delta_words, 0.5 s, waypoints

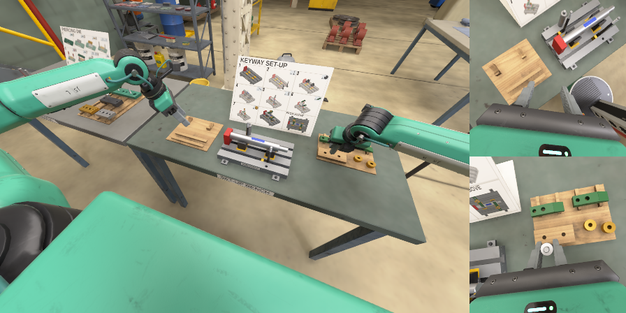R 398 472 434, 16 88 44, 94 0 -35, 22. L -185 371 481, 39 90 18, 41 0 -91, 55. Base. Camera 562, 0 78 63, 100 0 0

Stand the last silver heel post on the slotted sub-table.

R left 181 up 46 near 33 cw 1 close 22 L down 1 away 1 B500500500
